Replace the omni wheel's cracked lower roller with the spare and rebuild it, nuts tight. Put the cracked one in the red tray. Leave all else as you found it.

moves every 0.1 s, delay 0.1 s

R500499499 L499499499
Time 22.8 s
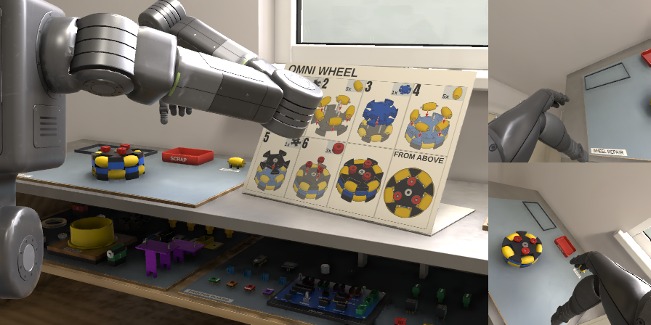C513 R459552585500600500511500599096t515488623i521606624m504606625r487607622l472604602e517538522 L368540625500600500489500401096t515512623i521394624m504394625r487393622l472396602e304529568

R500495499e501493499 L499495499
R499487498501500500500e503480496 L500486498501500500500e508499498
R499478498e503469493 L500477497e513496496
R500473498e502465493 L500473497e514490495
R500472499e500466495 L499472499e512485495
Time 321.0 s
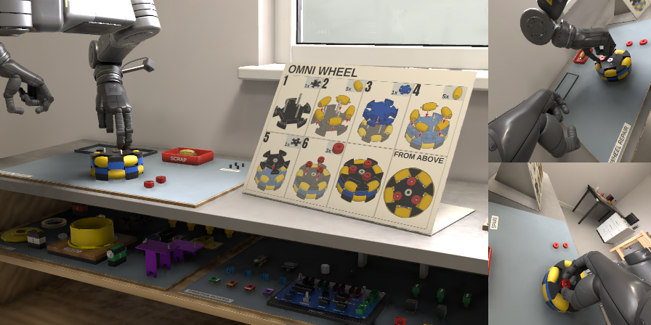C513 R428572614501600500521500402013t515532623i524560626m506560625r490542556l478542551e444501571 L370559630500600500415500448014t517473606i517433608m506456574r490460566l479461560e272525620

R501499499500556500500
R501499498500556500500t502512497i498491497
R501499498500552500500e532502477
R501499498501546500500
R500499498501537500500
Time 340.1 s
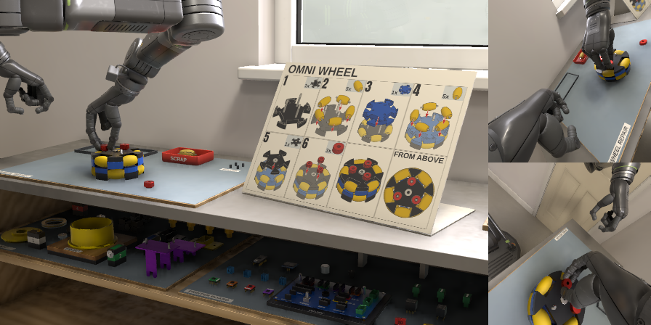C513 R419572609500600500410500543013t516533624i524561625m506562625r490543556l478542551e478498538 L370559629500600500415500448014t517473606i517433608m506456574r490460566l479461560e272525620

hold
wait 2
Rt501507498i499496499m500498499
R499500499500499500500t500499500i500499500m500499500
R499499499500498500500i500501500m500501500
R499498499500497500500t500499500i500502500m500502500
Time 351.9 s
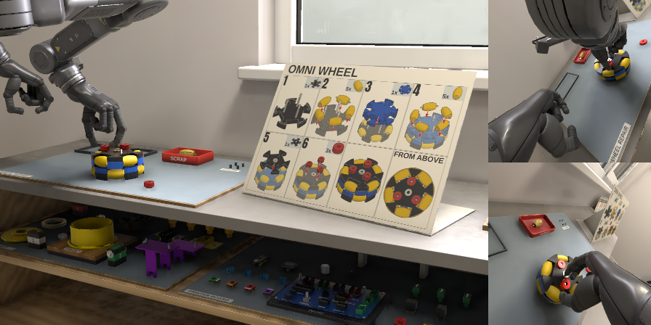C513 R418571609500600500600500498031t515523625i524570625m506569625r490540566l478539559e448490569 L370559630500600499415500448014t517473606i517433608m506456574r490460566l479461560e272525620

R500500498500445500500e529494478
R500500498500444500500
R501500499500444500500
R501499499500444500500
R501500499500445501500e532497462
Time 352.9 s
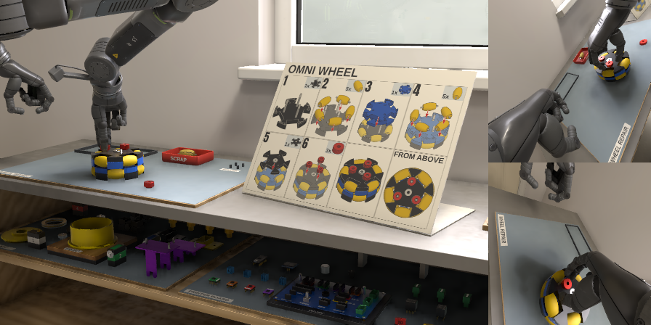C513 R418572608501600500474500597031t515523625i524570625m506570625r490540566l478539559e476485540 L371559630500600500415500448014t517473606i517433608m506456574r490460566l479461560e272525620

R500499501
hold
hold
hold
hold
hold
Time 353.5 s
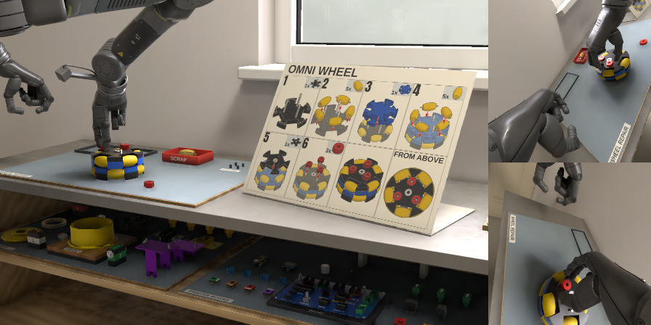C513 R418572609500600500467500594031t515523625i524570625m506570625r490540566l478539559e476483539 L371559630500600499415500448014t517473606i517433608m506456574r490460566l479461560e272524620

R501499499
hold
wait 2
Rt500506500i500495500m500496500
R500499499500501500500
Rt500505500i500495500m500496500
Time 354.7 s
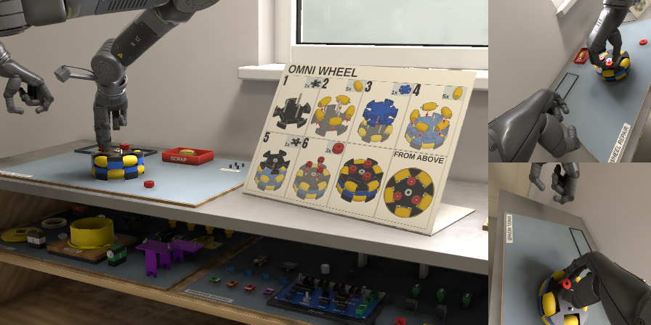C513 R419572609500600500470500596018t515530624i524563626m506564625r490540566l478539559e477485539 L370559629500600500415500448014t517473606i517433608m506456574r490460566l479461560e272524620

R499500499500513500500t500505499m500499500l501500497
R500499499500522500500t501505499m500499500r500500497
R500499499500533500500t502506498i500497499m500498499r500500497l500500498
R500499499500542500500t502507498i500496499l500500498
R499499499500549500500t502508498i499495499m500497499r500500497l501501498e481517530
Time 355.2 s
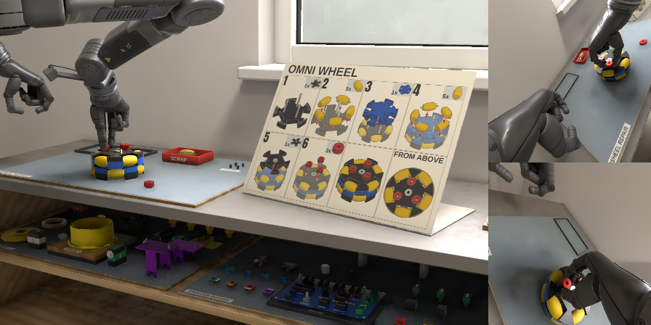C513 R419572609500600500509500600015t514532624i524562625m506562624r490540562l479539555e476491540 L370559629500600500415500448014t517473606i517433608m506456574r490460566l479461560e272524620

R499499500500554499500t502509498r500501497l501501498
R499499500500557499500t502510497i499494498m500497499l500501498
R499499500500556499500t503512497i499494498m500497499r500501498l500501498
R500499499500556499500r500501498e466511532
R500499499499557500500t504512497i499493498m500496499l500501499e465498531
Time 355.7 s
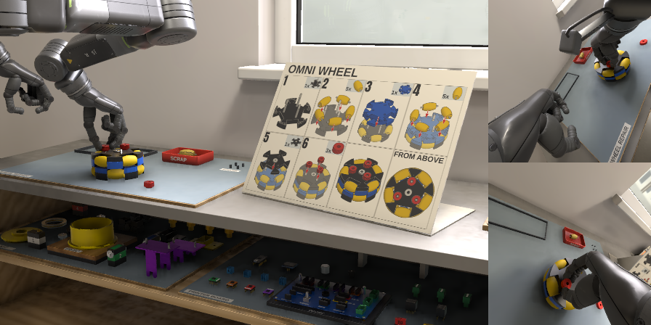C513 R418572609500600500588500548013t514533624i524561625m506561624r490541558l479541552e463501557 L370559630500600500415500448014t517473606i517433608m506456574r490460566l479461560e272525620

R500499499499557500500r500501499e463484530
R500499500499557499500e467480524
R501499500500557499500e472487518
R501499499500556500500r499501499e480495512
R501498499500557501500e488501507
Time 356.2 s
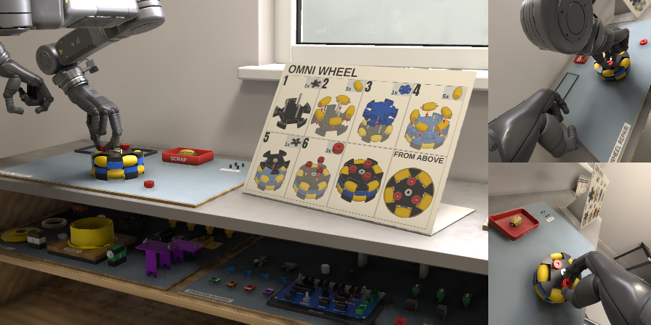C513 R418572609501600500586500449013t515533624i524561625m506561624r490542557l478541551e447497570 L370559630500600500415500448014t517473606i517433608m506456574r490460566l479461560e272525620

R501499500500556501500
R501499499500557500500
R501499499500556500500
R502499499501557500500
R502499499501556501500
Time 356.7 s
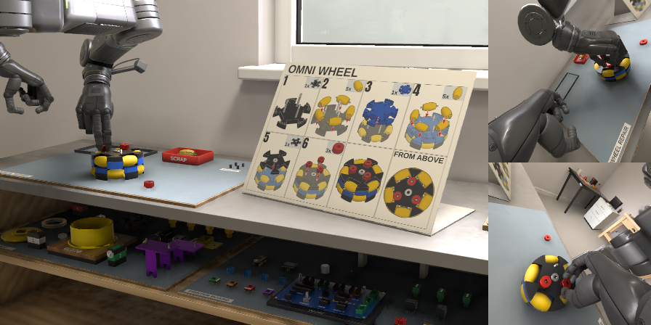C513 R418572609501600500501500400013t515533624i524561625m506561624r490542556l478542551e445501570 L370559630500600500415500448014t517473606i517433608m506456574r490460566l479461560e272525620

R502499498501557501500
R501499498501557501500
R501499498501556500500e537499468
R501499498501556500500
R501498498501557501500
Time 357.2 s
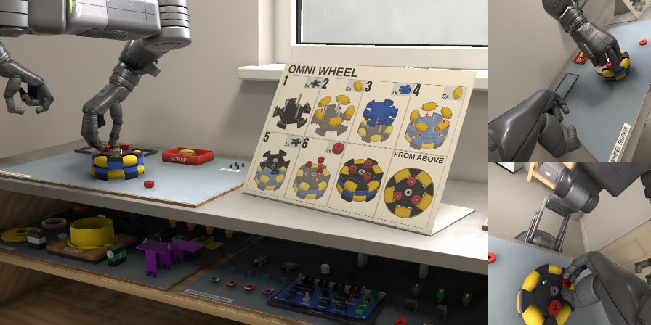C513 R419572609501600500415501448013t514533624i524561625m506561624r490542556l478542551e461504558 L370559630500600499415500448014t517473606i517433608m506456574r490460566l479461560e272525620

R501498498501556501500
R500499498501553501500
R500499499501547501500
R499498499501538501500t505512496m500495498
R499498499501528500500
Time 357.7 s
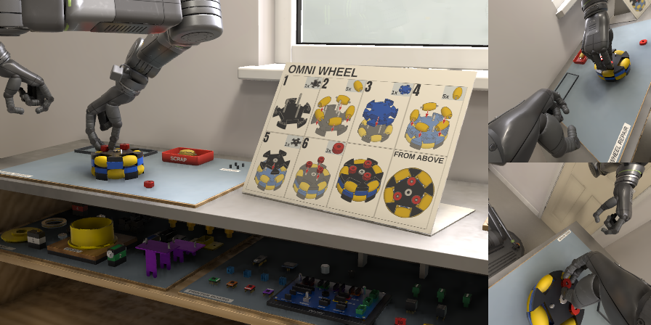C513 R419573609500600499407501537013t514533624i524561625m506561624r490542556l478542551e476500540 L370559629500600500415500448014t517473606i517433608m506456574r490460566l479461560e272525620

R499498499501516500500
hold
Rt503510497i498494498m500497499r500501499
Rt503512497i498493498
Rt502509497i499494498
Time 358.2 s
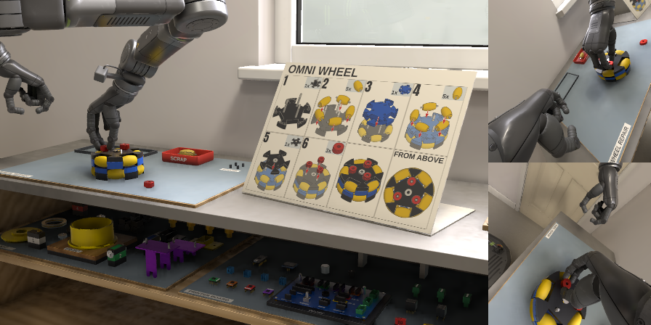C513 R419572609500600500416500555013t516533624i524561625m506561624r490543556l478542551e478495537 L371559630500600500415500448014t517473606i517433608m506456574r490460566l479461560e272525620

R499498499501499500500t501503499i500498499m500499499r500499500
Rt500499500i500501500m500501500
R500498499500498500500
R500497499500498500500t500499500i500502500m500502500
R500497499500496500500t501498500i500503500m500503500
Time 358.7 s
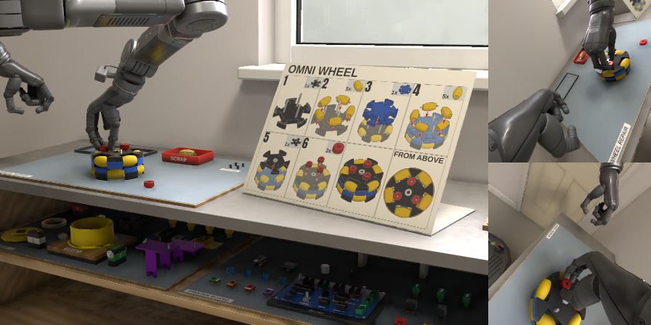C513 R419572609500600500415500553017t515531624i524563625m506562624r490542556l478542551e478495537 L371559629500600500415500448014t517473606i517433608m506456574r490460566l479461560e272525620

R500497499500493500500t500494500i500506500m500506500r500500501l500499501
R500498499500485500500t500494500i500506500m500506501r500499502l500499504
R500498499500477500500r500499506l500499503
R500498499500467500500r500499504l501499506
R500498500500459500500m500501500
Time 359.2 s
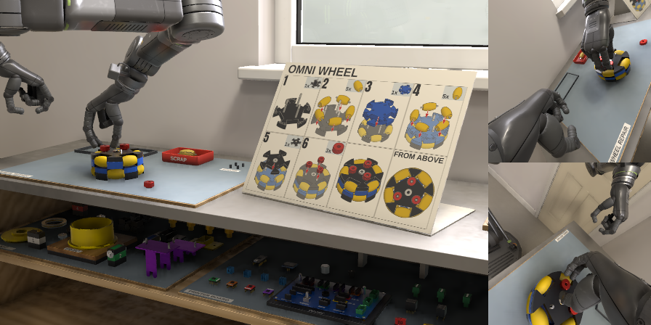C513 R419571609500600500404500528030t515524624i524569625m506569625r490541560l478540555e477499539 L370559629500600500415500448014t517473606i517433608m506456574r490460566l479461560e272525620

R500498500500452500500r500500502l501499504
R500498500500446500500r500500502
R499498500500443499500r500500502
R499499499500444499500r500500502
R500499499500443499500r500500502
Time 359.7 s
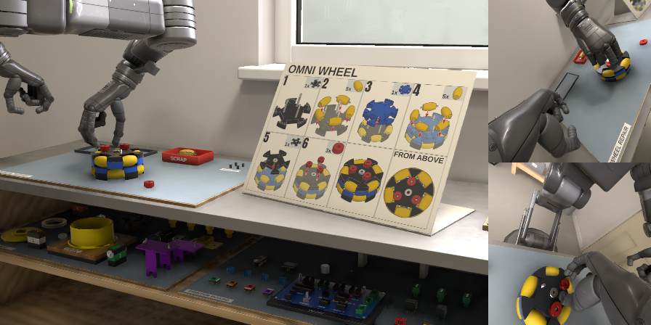C513 R419571609500600501420500441031t515524624i524570625m506570625r490541564l479539559e464504556 L370559630500600500415500448014t517473606i517433608m506456574r490460566l479461560e272525620

R500499499500443499500r500500502e462493531
R500499500500444499500
R501499500500444499500
R501500499500443498500
R501499499501443498500
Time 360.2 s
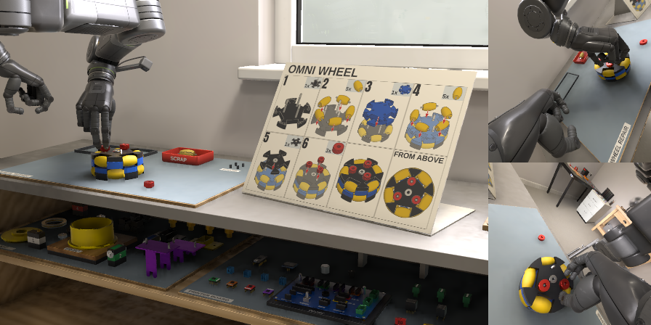C513 R418571609499600500509500400031t515524624i524570625m506570625r490540566l479539560e447501569 L370559630500600500415500448014t517473606i517433608m506456574r490460566l479461560e272525620

R500499499501443499500
R500499498500444500500
R500499498500444500500
R501499499500444499500e509477494
R501499499500444499500
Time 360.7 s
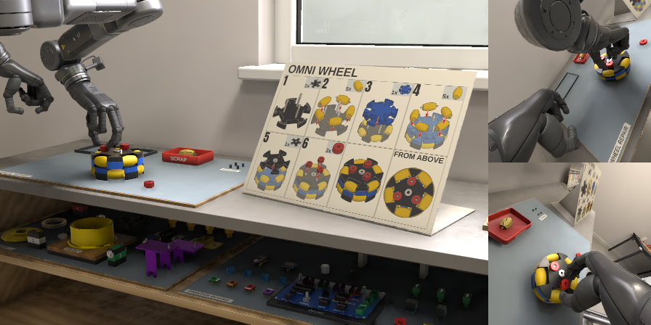C513 R418571609500600500590500457031t515524624i524570625m506570625r490540566l479539560e445493570 L370559630500600499415500448014t517473606i517433608m506456574r490460566l479461560e272525620

R500499498500444500500
R500499498500444501500e526488481
R501500498500444500500e530492477
R501501498500444500500
R500500499500445500500
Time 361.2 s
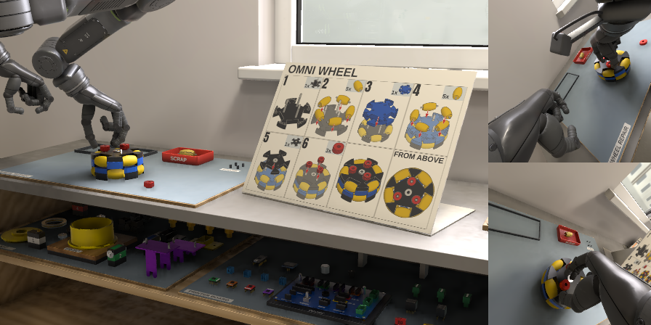C513 R418571609500600500583500556031t515524624i524570625m506570625r490540566l479539560e456485563 L370559629500600499415500448014t517473606i517433608m506456574r490460566l479461560e272525620

R500499499500445501500
R501500499500445501500e535501460
R502500499501449501500e534515459
R502500500501454501500e527515465
R502500500501463501500e516508477
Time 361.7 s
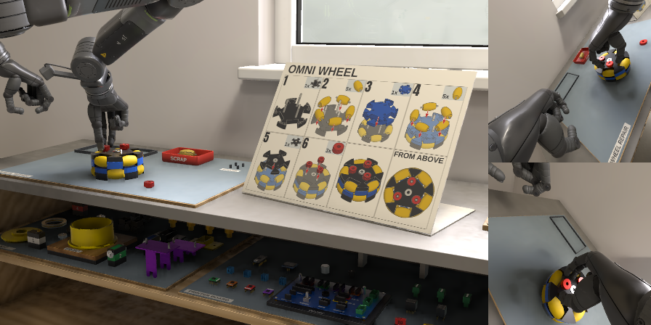C513 R418572608501600499500501600031t515524624i524570625m506570625r490540566l479539560e472483545 L370559630500600500415500448014t517473606i517433608m506456574r490460566l479461560e272525620

R501500501501472501500e508503487
R501499501500485501500
hold
hold
hold
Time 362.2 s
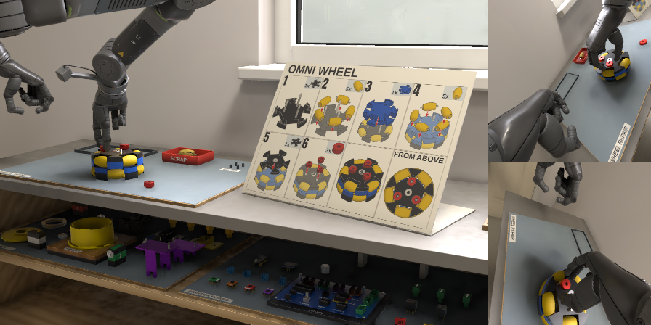C513 R419572609500600500466500594031t515524624i524570625m506570625r490540566l479539560e476484539 L370559629500600500415500448014t517473606i517433608m506456574r490460566l479461560e272525620

Rt500502500i500498500m500498500
R500499500500501500500t500505500i500496500m500495500
Ri500496500
R500500499501502500500t500504500i500495500m500495500
Rt500504500i500495500m500495500
R500499499500502500500t500504500
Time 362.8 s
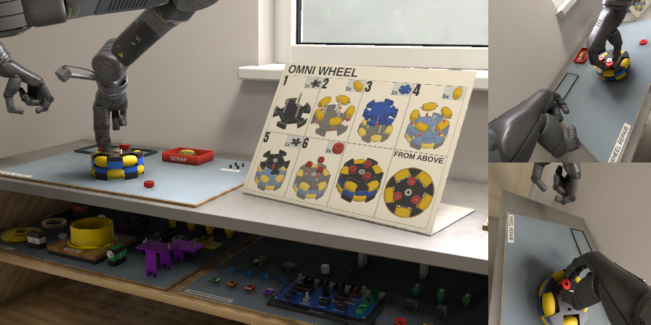C513 R419572609500600500468500595020t515529624i524564625m506564625r490540566l479539560e476485539 L370559630500600500415500448014t517473606i517433608m506456574r490460566l479461560e272525620

R500499500500503500500t500501500i499500500m500499500
R500499500500506500500t500505498i499498499m500498499r500500499l500500499
R500500499500513500500t501511497i499496499m500496498r500500497l500500497
R500499499500522500500t501513496i499494498m500495497l501500497
R500499499500533500500r500500497
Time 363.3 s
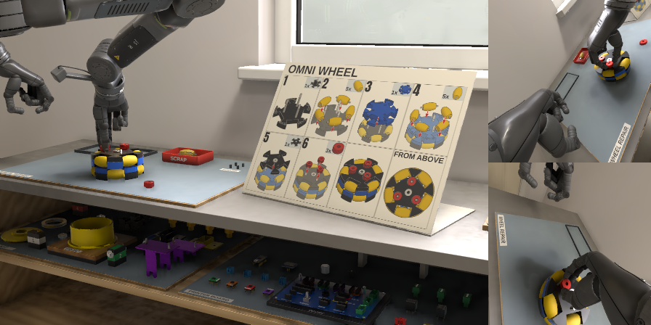C513 R419572609500600500482500598014t515531624i524562625m506560624r490540564l479539558e477488539 L370559629500600500415500448014t517473606i517433608m506456574r490460566l479461560e272525620

R500499499500542500500t502513496i499493498m499495498r500500497l501501497
R499499499500549499500
R499499500500554499500r500500497l500500498
R500499500500556499500m500496499r500501497l500500498
R500499500500557499500e467517536
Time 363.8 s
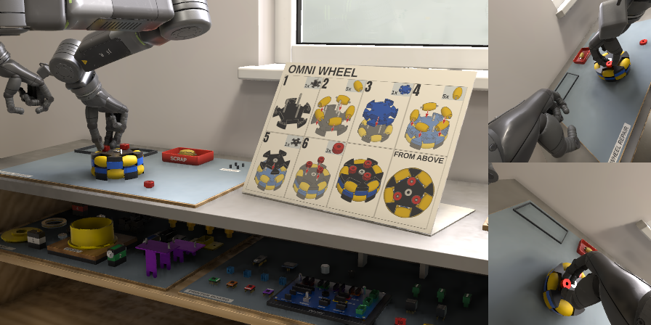C513 R419572609499600500561500579013t514532624i524561625m506559624r490540560l479540554e470498549 L370559630500600500415500448014t517473606i517433608m506456574r490460566l479461560e272525620

R500499499499557499500e464502536
R500499499499557500500r499501498l500501499e463493533
R500499499500557499500e465488528
R500499499500557499500e467482524
R501499500500557500500t504512497r500501499l500501499e473488518
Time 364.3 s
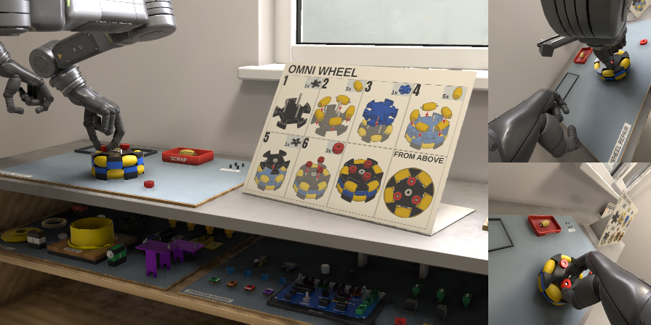C513 R418573609500600501599500488013t514532624i524561625m506559624r490542557l478541552e453500566 L370559630500600500415500448014t517473606i517433608m506456574r490460566l479461560e272525620

R501498500500557501500e480494512
R501498500500556501500
R501499500500557500500
R502499499500557501500
R502499499500557501500e509511494
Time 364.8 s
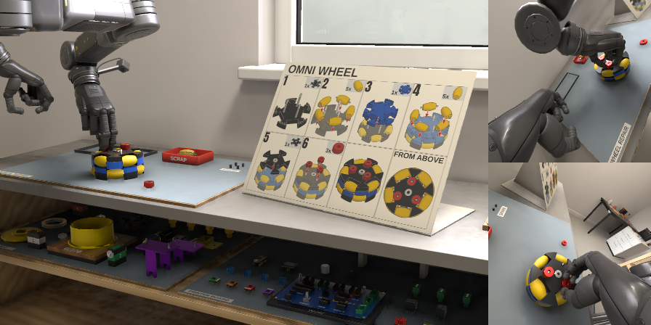C513 R418572609501600500541500409013t515532624i524561625m506559624r490543556l478542551e444499571 L370559630500600500415500448014t517473606i517433608m506456574r490460566l479461560e272525620

R502499499500556501500
R502499499501557500500
R502499498501558500500
R502499498501558501500
R502499498501557501500
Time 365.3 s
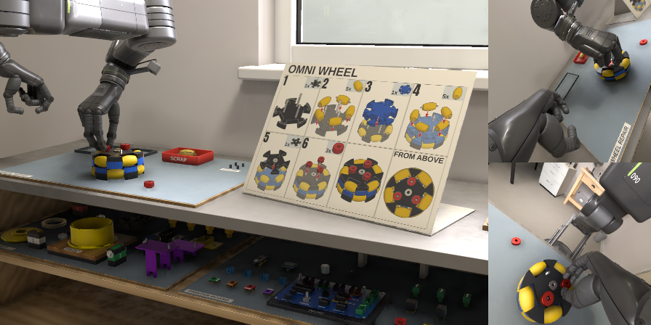C513 R419573609501600500443501418013t515532624i524561625m506559624r490543556l478542551e453504565 L370559630500600499415500448014t517473606i517433608m506456574r490460566l479461560e272525620

R502499499501556501500
R502499499501557501500
R501498498501557501500e534491458
R501498498501552500500
R500499498501547501500
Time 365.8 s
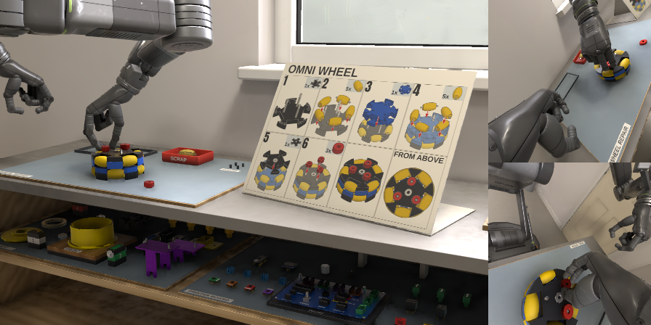C513 R419573609501600499400501506013t515532624i524561625m506560625r490543556l478542551e472504546 L370559629500600499415500448014t517473606i517433608m506456574r490460566l479461560e272525620

R500498499501538501500
R499498499501529501500
R499498499501516501500i498492497
R499498499501506500500
R499498500501501500500
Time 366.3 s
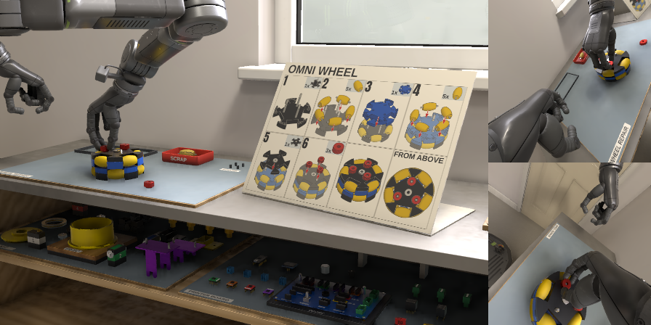C513 R419573609500600499416500554013t515532624i523561625m506560625r490543556l478542551e478497537 L371559629500600500415500448014t517473606i517433608m506456574r490460566l479461560e272525620

hold
hold
R500498499t502510497i499494498m500498499
R500498499500499500500t501503499i500498499m500499499
R500498499500498499500t500499500i500501500m500501500
R500497500500498499500t500499500i500501500m500501500
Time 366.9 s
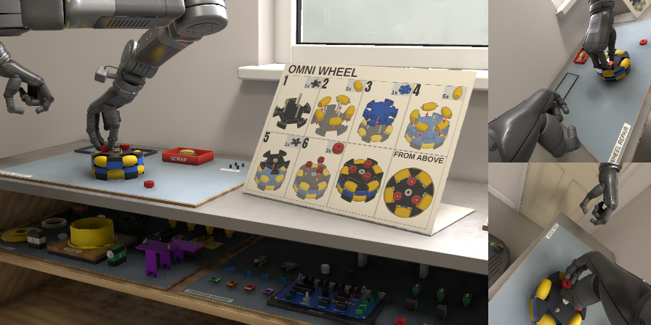C513 R419572609500600500416500554014t515532624i524562625m506560625r490543556l478542551e479497537 L371559629500600500415500448014t517473606i517433608m506456574r490460566l479461560e272525620

R500497499500496500500t500498500i500502500m500502500
R500497499501493500500t500498500i500502500m500503500
R500498499500486500500t500495500i500505500m500507500r500499501l500499501
R501498499500477500500t500495500i500505500m500507500r500497503l500500503
R500499499500467500500t500496500r500498506l500499503
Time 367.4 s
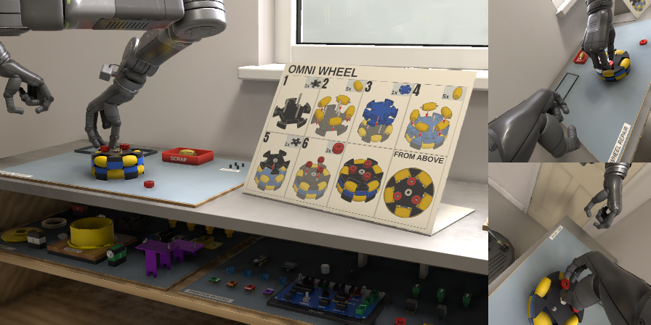C513 R419572609501600500410500543022t515528624i524565625m506564625r490542556l478541551e478498538 L370559629500600500415500448014t517473606i517433608m506456574r490460566l479461560e272525620

R500499499500459500500i500502500m501503501l501497504
R500498500500451500500r500500503l501498504
R500497500500446500500r500500502l501499504
R499498500500444500500r500500502
R499499499500443499500r500500502
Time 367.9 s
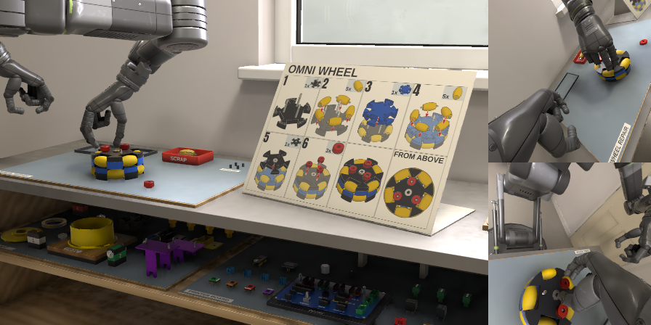C513 R419571609500600501405500467030t515524624i524569625m507570625r490540563l479539557e468504551 L371559630500600500415500448014t517473606i517433608m506456574r490460566l479461560e272525620

R499500499500444499500r500500502l500500501
R500499499500444499500r500500502
R500499499500444498500
R501499499500443498500
R501499500500444498500e479485514
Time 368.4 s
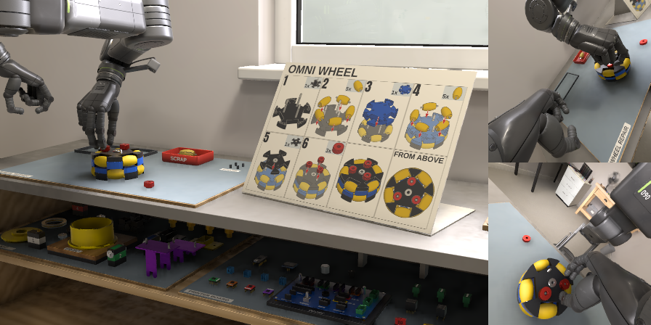C513 R418571609499600500479500402031t515524624i524569625m507570625r490540566l479539559e450503567 L370559630500600500415500448014t517473606i517433608m506456574r490460566l479461560e272525620

R500499499500443499500
R501499499501443499500
R501499499501444499500
R501499498500444500500
R500499498500445500500
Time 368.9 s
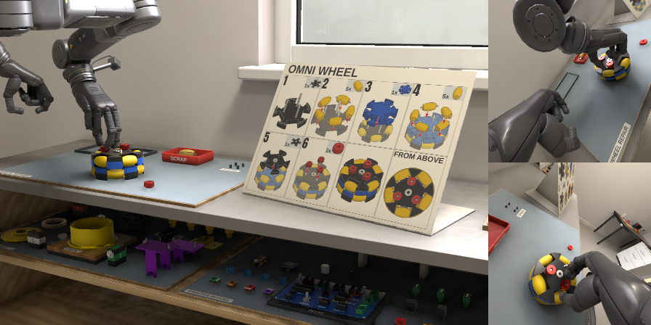C513 R419571609500600501574500432031t515524624i524569625m507570625r490540566l479539559e445495571 L370559630500600499415500448014t517473606i517433608m506456574r490460566l479461560e272525620

R500499499500445500500
R500499499500444499500
R501500498500444500500e524486482
R501500498500444500500e531492476
R501500498500445500500
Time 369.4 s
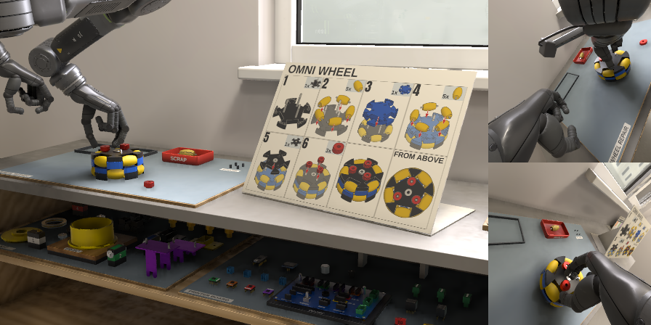C513 R419571609500600500596500528031t515524624i524569625m507570625r490540566l479539559e453486565 L370559630500600499415500448014t517473606i517433608m506456574r490460566l479461560e272525620

R500500498500444500500
R500500499500445501500
R501500499500445501500e533499461
R502500499501448501500e532510460
R502500499501454501500e526513466
